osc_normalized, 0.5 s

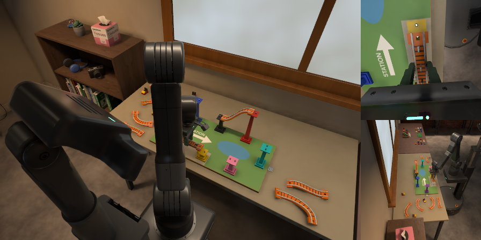R 388 125 895, 0 0 -100, -100 1 0, 28. Base. Camera -217 -216 1706, 61 38 -70, 51 -86 -2

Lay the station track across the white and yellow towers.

[0.007, -0.010, -0.012, 0.000, 0.000, 0.000, 1.00, 0.000, 0.000, 0.000]
